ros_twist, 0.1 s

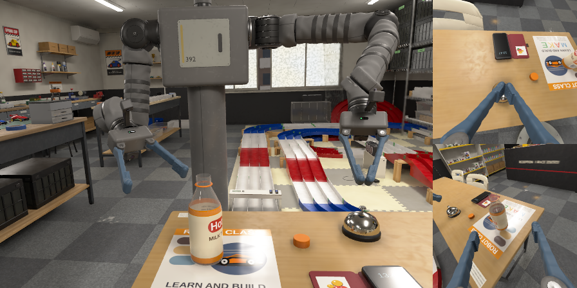R 578 -115 844, 68 54 -50, 62 -78 0, 124. L 592 341 826, 58 -21 -79, -34 -94 0, 0. Camera 1216 2 1049, -98 2 -21, 3 100 -3

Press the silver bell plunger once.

right_twist: {linear: {x: 0.000, y: 0.000, z: 0.000}, angular: {x: 0.00, y: 0.00, z: 0.00}}
right_gripper: {position: 0.124}
left_twist: {linear: {x: -0.148, y: 0.063, z: 0.095}, angular: {x: 0.00, y: 0.00, z: 0.00}}
left_gripper: {position: 0.040}
